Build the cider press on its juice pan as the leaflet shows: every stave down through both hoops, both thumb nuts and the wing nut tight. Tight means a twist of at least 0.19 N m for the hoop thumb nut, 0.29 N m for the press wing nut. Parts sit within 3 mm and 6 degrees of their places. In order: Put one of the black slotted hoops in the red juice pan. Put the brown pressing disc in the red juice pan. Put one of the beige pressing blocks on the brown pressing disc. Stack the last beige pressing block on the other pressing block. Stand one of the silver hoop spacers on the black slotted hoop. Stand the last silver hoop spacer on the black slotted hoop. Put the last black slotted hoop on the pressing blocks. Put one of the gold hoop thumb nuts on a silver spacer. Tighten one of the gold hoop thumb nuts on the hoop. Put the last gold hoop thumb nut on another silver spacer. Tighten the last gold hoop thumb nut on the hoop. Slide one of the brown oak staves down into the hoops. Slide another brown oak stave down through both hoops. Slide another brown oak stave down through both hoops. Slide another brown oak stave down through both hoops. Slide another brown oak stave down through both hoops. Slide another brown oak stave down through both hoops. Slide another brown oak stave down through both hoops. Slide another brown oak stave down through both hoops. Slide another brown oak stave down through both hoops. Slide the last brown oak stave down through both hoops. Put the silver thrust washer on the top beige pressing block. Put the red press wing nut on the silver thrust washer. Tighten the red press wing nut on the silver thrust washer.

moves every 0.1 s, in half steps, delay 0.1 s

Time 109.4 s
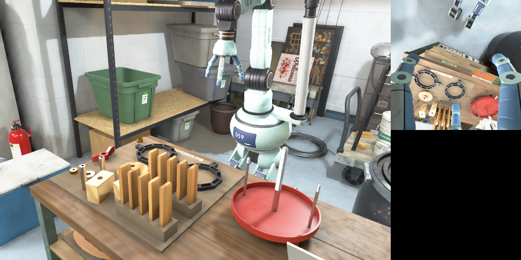C523 R529562535500600499571500430142t500418647i571541647m429541647e576486607

hold
R500494500
R500482500e500482500
R500464498e500464500
R498452498e500454500
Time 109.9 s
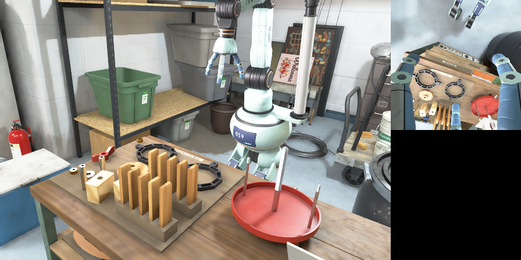C523 R530559535499600499571500430142t500418647i571541647m429541647e576485608

R496448498500500500500e502456500
R498450500e502456500
R500458500e500454500
R500462498500500500500e500454500
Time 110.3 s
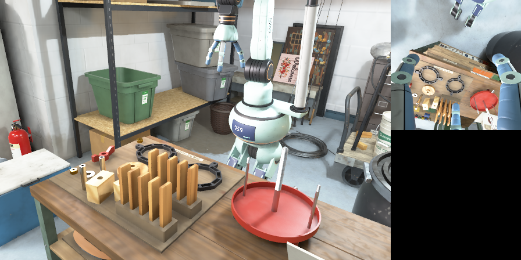C523 R529548535499600499571500430142t500418647i571541647m429541647e576475608

R500462498e500454500
R500468500e500456498
R500480502e500458496
R502494502
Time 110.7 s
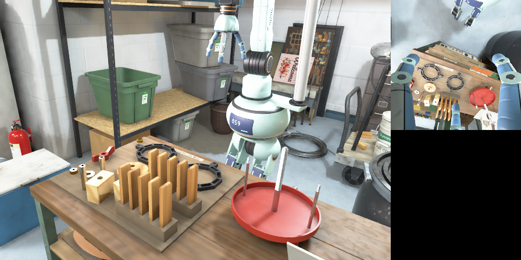C523 R529540534499600499571500430142t500418647i571541647m429541647e576463607

R502502502
R504506504502500498500
hold
hold
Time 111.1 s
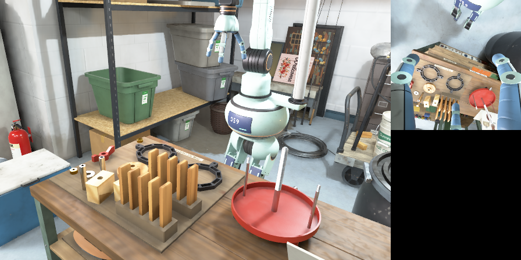C523 R530540535500600499571500430142t500418647i571541647m429541647e576462607

B501500500
B507503502
B517509507
B529515512
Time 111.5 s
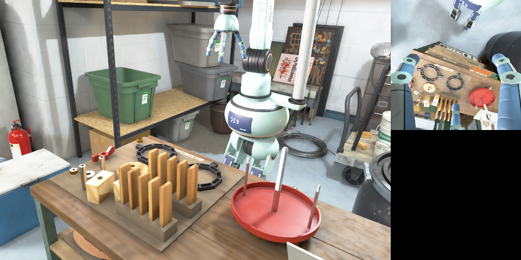C523 R529540532500600499572499431142t500418647i571541647m429541647e575462603

B540520515
B549525518
B553527520
B554528521
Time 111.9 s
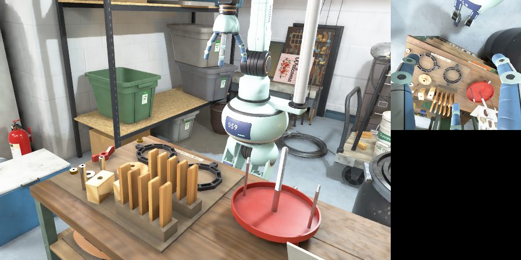C523 R527540511500600499575500434142t500418647i571541647m429541647e570462588

B551527520
B548525518
B541521516
B531515512
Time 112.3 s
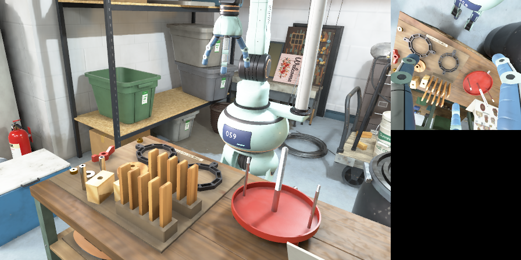C523 R525540483500600500579500438142t500418647i571541647m429541647e564462563

B520510508
R502496508
hold
hold
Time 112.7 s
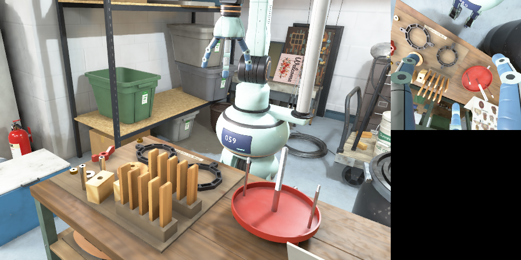C523 R525540475500600500580500440142t500418647i571541647m429541647e562462553

hold
hold
hold
hold
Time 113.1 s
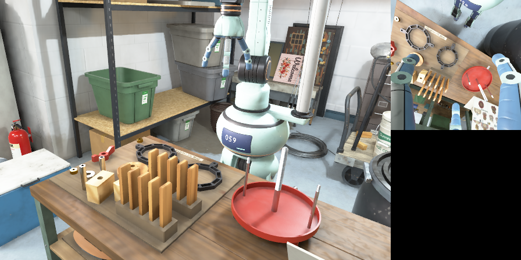C523 R525540475500600499580500440142t500418647i571541647m429541647e562462553

hold
hold
hold
R500520494t500505500i495497500m505497500
R499544486t500512500i490494500m510494500
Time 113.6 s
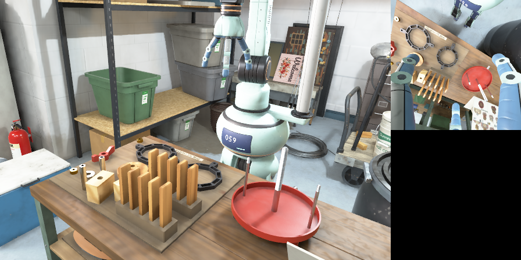C523 R525540475500600499580500440142t500418647i571541647m429541647e561462552

R497570476502500502500t500511500i490494500m510494500
R497590470502498504500t500509499i491495499m509495499
R500604468502498504500t500506500i491495500m509495500
R498608466t500505500i490495500m510495500
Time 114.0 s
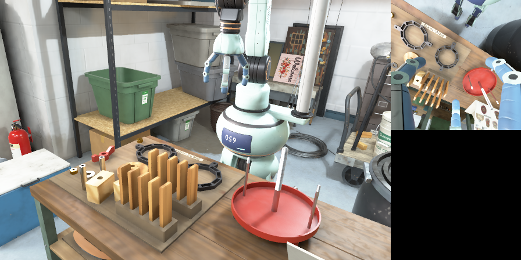C523 R525554471499600501580502441121t500431647i559534647m441534647e558463545

R498610464502498502500t500506500i490494500m510494500
R498610464502498504500t500507500i490494500m510494500
R498610464t500508500i490494500m510494500
R498610466500500504500t500508500i490494500m510494500
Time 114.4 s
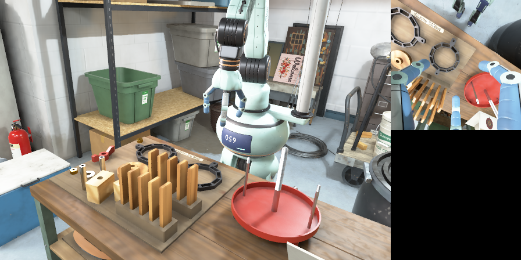C523 R524582462496600503581505441094t500440647i546526647m454526647e550469523

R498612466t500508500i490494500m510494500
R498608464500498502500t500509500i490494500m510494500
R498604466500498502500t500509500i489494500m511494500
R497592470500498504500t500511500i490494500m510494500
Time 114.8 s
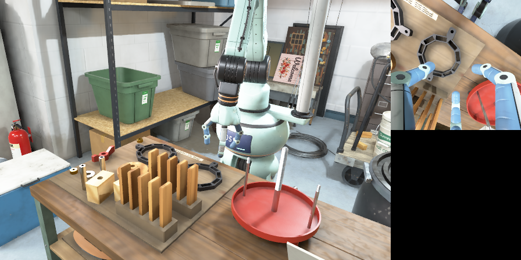C523 R524603456495600505581507442072t500449647i535520647m465520647e545477508

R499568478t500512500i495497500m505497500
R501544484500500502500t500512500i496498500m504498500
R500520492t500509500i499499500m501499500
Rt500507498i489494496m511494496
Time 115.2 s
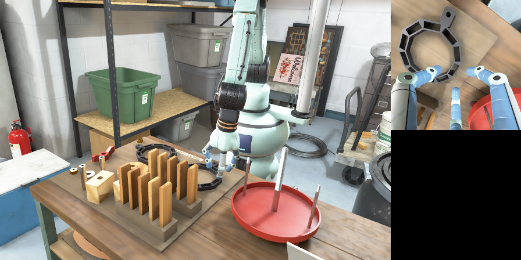C523 R524619450493600506581509443048t500465647i526515647m474515647e542487495

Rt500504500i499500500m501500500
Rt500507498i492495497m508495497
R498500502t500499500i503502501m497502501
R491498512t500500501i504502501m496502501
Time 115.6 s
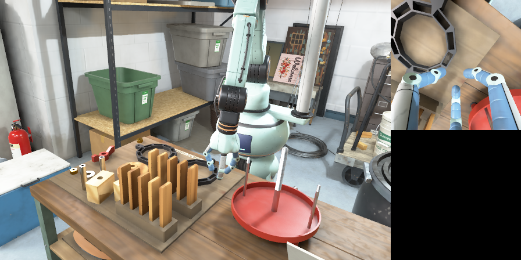C523 R524619450493600505581509443036t500471646i521512645m479512645e542487495

R487498521498500502500
R487500523
R491502522
R493502512502502498500
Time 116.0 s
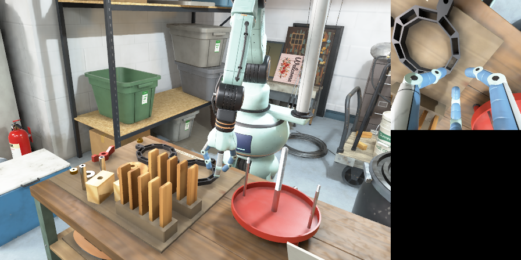C523 R522619454492600504581509443041t500471647i525514646m475514646e541485497

R498502504
R500502500500500500500
hold
hold
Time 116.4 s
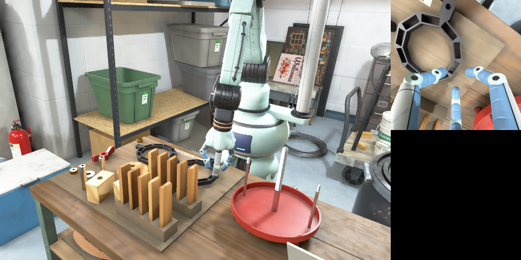C523 R521620455493600505581509442042t500471647i525514646m475514646e541485498

R498520504
R498542508
R498548506
R498540504
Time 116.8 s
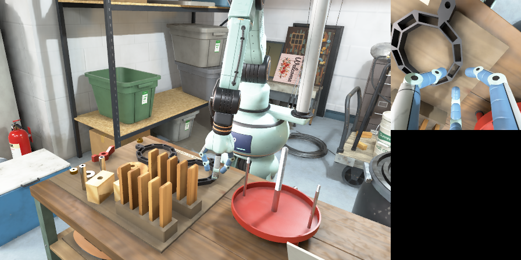C523 R520626456493600505581509442042t500471647i525514646m475514646e539489494

R500522502500500500500
R500506500
hold
hold
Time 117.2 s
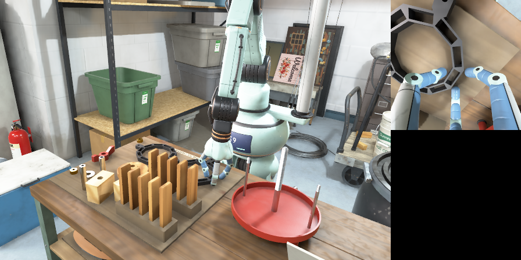C523 R520629456493600505581508442041t500471647i525514646m475514646e538491493

Rt500513500i491495501m509495501
hold
Rt500513499i490495500m510495500
Rt500497499i489494500m500501500
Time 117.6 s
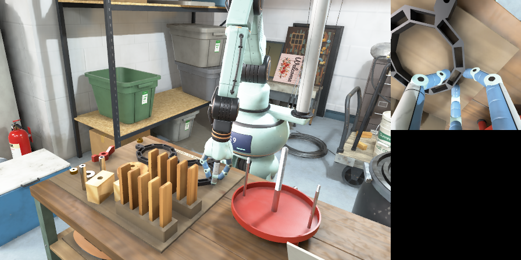C523 R520629456493600505581508442028t500479648i520511647m480511647e538490493

Rt500513494i486492493m513492493
R500508500t500525487i475485483m526485483
Rt500534480i470481473m532480474
Ri478481479m523481480
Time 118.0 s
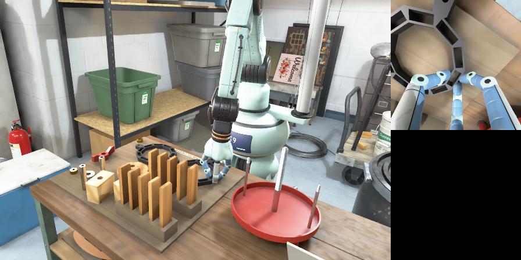C523 R520630457493600505581509442012t500481647i506510642m494510642e538491492

Rt500532480i483480483m516480485
Rt500531481i484479484
Ri485478484m515479485
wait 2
R500478498t500531480i486478484m513478485
R500452496500502500500
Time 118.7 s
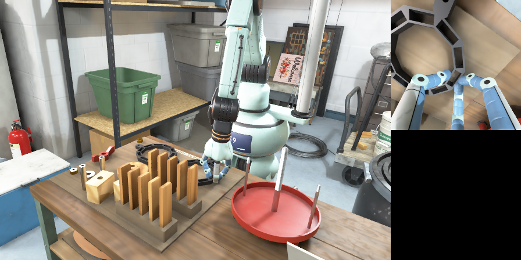C523 R520629457493600505581509442012t500481647i505510642m494510642e538491492

R504422492500508500500t500532480i487477485m512478486
R507400484500516500500
R514388467500528500500t500531481i480481480m520481481
R520390453500542500500
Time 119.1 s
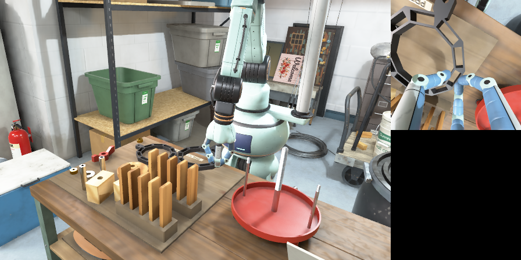C523 R522608453494600505573508432012t500481647i505510642m494510642e544480504

R527396435498558500500
R532408425498568498500
R534416418500574498500
R536418412500576498500
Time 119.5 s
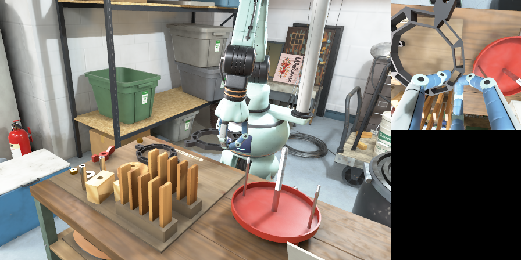C523 R529586437498600506532506405012t500481647i505510642m495511641e548478505

R538424412500578498500
R538428412502580500500
R539442408502578500500
R541462402502578498500
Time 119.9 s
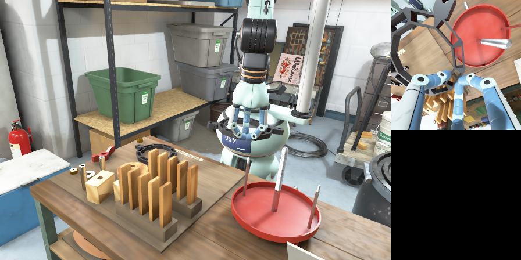C523 R537572420501600507480507402012t500481647i505510642m495511641e550482499

R536500410502566498500
R530534423502548500500
R523558439502532500500
R516568455500518500500
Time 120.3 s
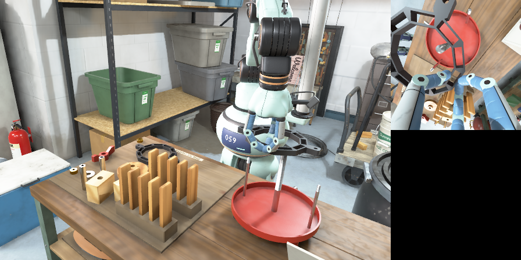C523 R545574402505600507440509420012t500481647i505510642m495511641e552495484

R509560474498508500500
R505542486
R502522494
R500506498500500498500
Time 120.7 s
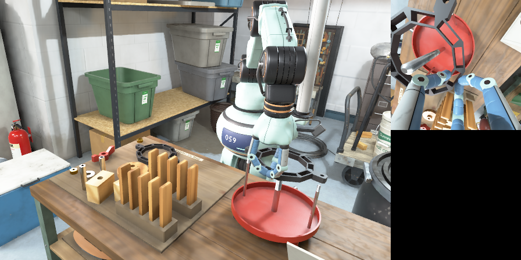C523 R547585396505600507435508424012t500481647i505510642m495511641e553505477

R500500500
hold
R500502500
R498512502502502498500
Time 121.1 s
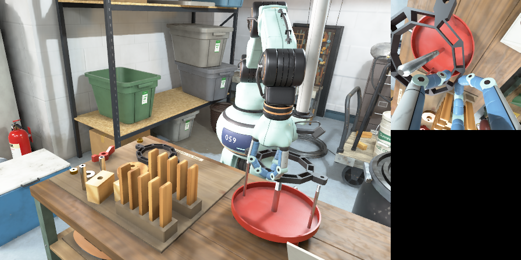C523 R547586396506600507435509424012t500481647i505510642m495511641e553505476

R498526504504502496500
R498534502504502496500
R498540502
R500554500t500530482i480481481m520481481
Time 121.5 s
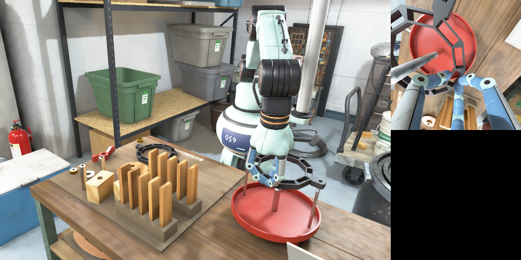C523 R547592397508599509435512425012t500482646i505511642m495511642e552508475

R500568500
R500572498
R500588498m519482483
R500594498
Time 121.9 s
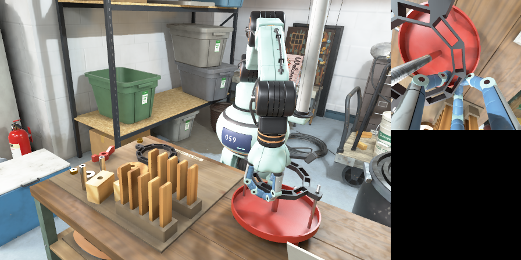C523 R547608397508599509435512425000t500493641i505502640m495502639e551515472

R498570498t500518489i480489484m520489485
R500552502
R500534502t500495505i506504507m493504508
R500516500t500496504m494504507
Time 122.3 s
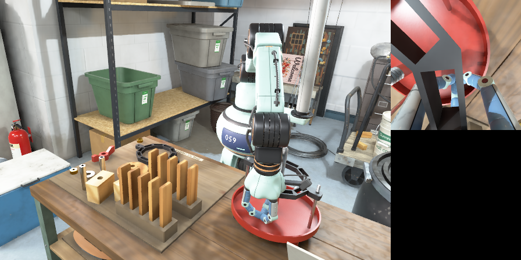C523 R547619397508599509435512425000t500493643i506503640m495503640e551520469

R500508500t500497503i504502505m496503505
R500500500t500505498i495497497m505497497
Rt500517491i480488486m520488486
Rt500525483i470483474m529483474
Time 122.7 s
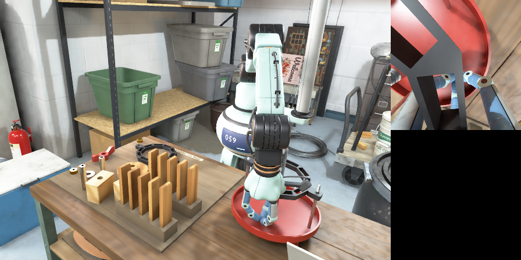C523 R547619397508599509434512425000t500492645i507504644m493504644e551520469

R500502500t500524483i472484474m528484475
Rt500523483i473485475
R500498500t500517488i478488482m521488483
R500490500t500495502i504503503m495503503
R500484500t500496501i502503502m497502502
R500482500i502502501
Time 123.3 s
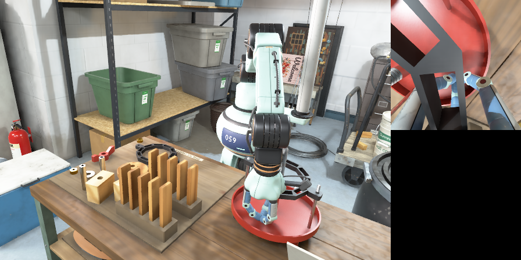C523 R547619397508599509435512425000t500493644i506503644m494504644e551520469

R500486500t500501499i498500499m501500499
R500492500t500507497i492496495m508496495
Rt500511494i486492491m514492491
Rt500509495i488493492m512493492
